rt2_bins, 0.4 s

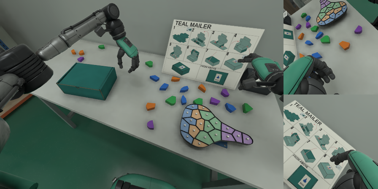R 600 -295 171, 55 2 -83, 83 4 55, 96, tips 15 -13 123, 24 105 124, 7 106 125, -10 40 66, -21 39 59. L 569 206 154, -7 27 -96, 9 96 26, 30, tips 15 -24 124, 21 -69 126, 4 -70 126, -13 -70 122, -27 -72 109. Base. Head 13 43. Camera 135 16 509, 62 17 -77, 22 -97 -3

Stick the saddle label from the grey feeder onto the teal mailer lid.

0 128 128 128 128 128 128 0 128 128 128 128 128 128 128 128 128 128 128 128 128 128 128 128 128 128 128 128 128 173 128 128 128 128 128 128 128 128 128 128 128 128 128 128 128 128 118 128 128 128
